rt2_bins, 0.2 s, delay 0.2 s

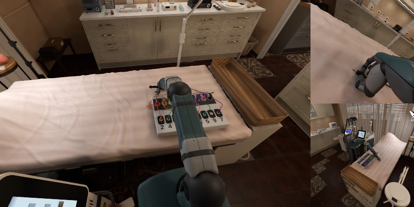R 813 -38 -4, 5 17 -98, 95 -30 0, 0, tips 18 34 106, 20 56 108, 7 43 68. Base. Head -12 49. Camera 16 156 798, 64 -14 -75, -21 -98 0

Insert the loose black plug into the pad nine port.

0 128 128 135 128 128 128 254 129 135 123 129 121 122 128 129 127 128 128 128 128 128
